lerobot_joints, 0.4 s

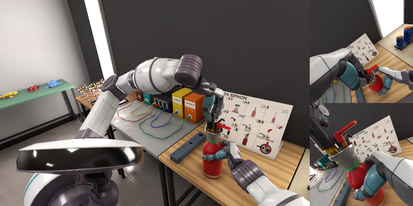R joints 114 58 -77 127 56 -35 104, 688 -3 989, 0 86 -50, 100 1 0, 85, tips 22 5 153, 30 109 154, 6 111 154. L joints 153 33 -80 109 85 -95 73, 669 -4 1195, 0 0 -100, -100 6 0, 22, tips 22 -36 153, 30 -77 154, 6 -80 154. Torso joints 284. Base. Camera 117 -340 1577, 55 72 -43, 76 -65 -11
{"right_j1.pos": 113.5, "right_j2.pos": 58.3, "right_j3.pos": -76.7, "right_j4.pos": 127.1, "right_j5.pos": 55.5, "right_j6.pos": -34.8, "right_j7.pos": 104.4, "right_grip.pos": 72, "right_thumb_x.pos": 21.9, "right_thumb_y.pos": 4.8, "right_thumb_z.pos": 153.5, "right_index_x.pos": 29.9, "right_index_y.pos": 109.5, "right_index_z.pos": 154.4, "right_middle_x.pos": 5.9, "right_middle_y.pos": 111.1, "right_middle_z.pos": 154.3, "left_j1.pos": 153.2, "left_j2.pos": 32.5, "left_j3.pos": -79.9, "left_j4.pos": 109.0, "left_j5.pos": 84.6, "left_j6.pos": -95.3, "left_j7.pos": 72.8, "left_grip.pos": 19, "left_thumb_x.pos": 22.1, "left_thumb_y.pos": -35.8, "left_thumb_z.pos": 153.0, "left_index_x.pos": 29.6, "left_index_y.pos": -77.1, "left_index_z.pos": 154.3, "left_middle_x.pos": 5.7, "left_middle_y.pos": -79.8, "left_middle_z.pos": 153.7, "t1.pos": 283.6, "forward.pos": 0.0, "left.pos": 0.0, "turn_left.pos": 0.0}

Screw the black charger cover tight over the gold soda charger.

{"right_j1.pos": 113.5, "right_j2.pos": 58.3, "right_j3.pos": -76.7, "right_j4.pos": 127.1, "right_j5.pos": 55.4, "right_j6.pos": -34.6, "right_j7.pos": 104.4, "right_grip.pos": 59, "right_thumb_x.pos": 22.1, "right_thumb_y.pos": 35.7, "right_thumb_z.pos": 151.5, "right_index_x.pos": 29.2, "right_index_y.pos": 89.9, "right_index_z.pos": 153.6, "right_middle_x.pos": 6.5, "right_middle_y.pos": 99.3, "right_middle_z.pos": 154.2, "left_j1.pos": 144.5, "left_j2.pos": 37.1, "left_j3.pos": -71.1, "left_j4.pos": 107.2, "left_j5.pos": 92.9, "left_j6.pos": -82.7, "left_j7.pos": 35.6, "left_grip.pos": 6, "left_thumb_x.pos": 22.2, "left_thumb_y.pos": -55.8, "left_thumb_z.pos": 147.0, "left_index_x.pos": 29.1, "left_index_y.pos": -64.3, "left_index_z.pos": 150.4, "left_middle_x.pos": 6.1, "left_middle_y.pos": -73.6, "left_middle_z.pos": 151.4, "t1.pos": 283.5, "forward.pos": 0.0, "left.pos": 0.0, "turn_left.pos": 0.0}
